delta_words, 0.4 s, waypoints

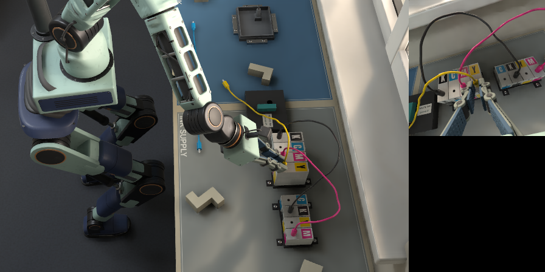R 185 1170 664, 66 75 4, 5 1 -100, 11. Base. Camera 1275, 0 84 54, 100 0 0

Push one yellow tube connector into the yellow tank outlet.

R left 1 up 1 tipaway 0 open 10 B500500500
